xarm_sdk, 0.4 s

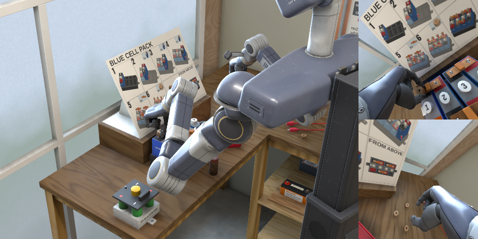R 624 -296 173, 0 0 -100, 96 -29 1, 16, tips 15 25 124, 16 69 125, 7 43 74, -10 40 66, -21 39 60. L 539 134 145, 0 0 -100, -96 -29 0, 4, tips 8 -33 123, 24 -59 125, 7 -45 70, -10 -42 62, -22 -41 56. Base. Camera -666 954 1085, 68 -51 -52, -60 -80 1
right.set_servo_cartesian([623.8, -295.8, 172.5, 179.7, 0.1, 73.2])
right.set_gripper_position(142)
right.move_thumb(15.2, 24.8, 124.1)
right.move_index(15.6, 68.7, 125.3)
right.move_middle(6.7, 42.9, 73.8)
right.move_ring(-9.7, 39.8, 65.8)
right.move_little(-21.0, 39.4, 59.5)
left.set_servo_cartesian([539.0, 134.1, 145.0, 179.8, -0.2, -73.0])
left.set_gripper_position(32)
left.move_thumb(8.0, -33.3, 123.4)
left.move_index(23.5, -59.2, 125.4)
left.move_middle(6.8, -44.6, 69.6)
left.move_ring(-9.9, -41.9, 62.1)
left.move_little(-22.0, -41.1, 55.5)
base.move(0.0, 0.0, 0.0)

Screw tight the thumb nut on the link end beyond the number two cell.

right.set_servo_cartesian([623.9, -295.9, 172.4, 179.7, 0.1, 73.2])
right.move_thumb(15.4, 25.2, 124.1)
right.move_index(15.6, 68.3, 125.3)
right.move_middle(6.7, 43.0, 74.0)
right.move_ring(-9.8, 39.7, 65.7)
right.move_little(-20.8, 39.5, 59.6)
left.set_servo_cartesian([539.1, 134.2, 144.7, 179.8, -0.2, -73.0])
left.set_gripper_position(10)
left.move_thumb(0.5, -33.4, 123.6)
left.move_index(29.9, -58.5, 125.5)
left.move_middle(6.8, -44.7, 68.9)
left.move_ring(-9.9, -41.9, 62.2)
left.move_little(-21.8, -41.1, 55.6)
base.move(0.0, -0.1, 0.0)
